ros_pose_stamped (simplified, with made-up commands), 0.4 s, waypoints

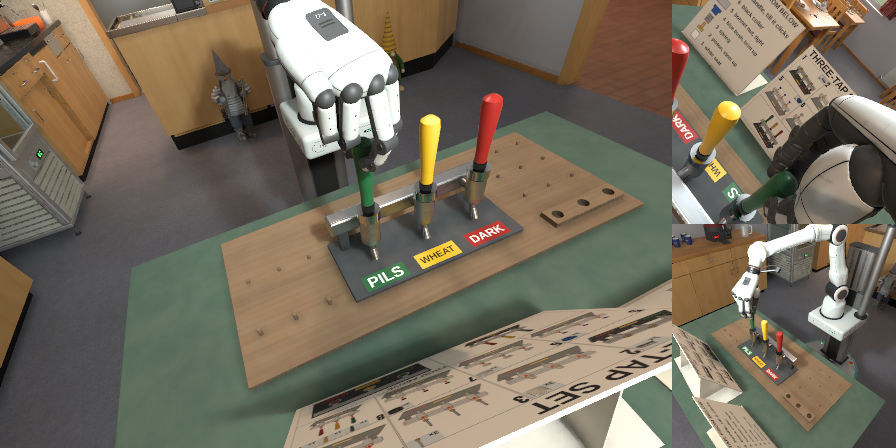R 645 -114 262, 0 0 -100, 94 35 0, 18, tips 20 46 176, 34 86 179, 8 85 178, -15 61 79, -31 60 72. Base. Camera 1019 -262 518, -69 16 -70, 36 92 -14
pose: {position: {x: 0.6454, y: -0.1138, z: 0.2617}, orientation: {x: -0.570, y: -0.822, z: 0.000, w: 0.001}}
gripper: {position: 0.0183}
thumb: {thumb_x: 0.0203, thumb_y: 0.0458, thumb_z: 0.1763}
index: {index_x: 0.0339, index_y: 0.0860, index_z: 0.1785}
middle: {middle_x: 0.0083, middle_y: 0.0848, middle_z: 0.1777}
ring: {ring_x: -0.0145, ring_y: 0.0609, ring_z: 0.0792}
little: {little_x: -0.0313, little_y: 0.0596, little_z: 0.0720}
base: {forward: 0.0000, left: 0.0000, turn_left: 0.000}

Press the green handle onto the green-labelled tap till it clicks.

pose: {position: {x: 0.6457, y: -0.1136, z: 0.2640}, orientation: {x: -0.570, y: -0.822, z: -0.001, w: 0.000}}
gripper: {position: 0.0203}
thumb: {thumb_x: 0.0203, thumb_y: 0.0442, thumb_z: 0.1765}
index: {index_x: 0.0339, index_y: 0.0879, index_z: 0.1787}
middle: {middle_x: 0.0084, middle_y: 0.0866, middle_z: 0.1780}
ring: {ring_x: -0.0145, ring_y: 0.0609, ring_z: 0.0790}
little: {little_x: -0.0307, little_y: 0.0595, little_z: 0.0720}
